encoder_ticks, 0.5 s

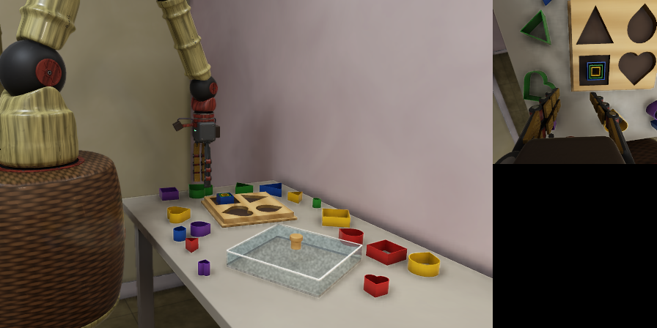R joints -22 22 35 95 -1 28 34, 522 201 83, 0 -1 -100, -19 -98 1, 66. Torso joints 332. Base. Camera -90 -1054 446, 51 83 -22, 86 -52 2
1794,2301,2441,3130,2041,2367,2434,66,332,0,0,2048

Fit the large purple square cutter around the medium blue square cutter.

1658,2297,2455,3143,2053,2342,2553,66,332,0,0,2048
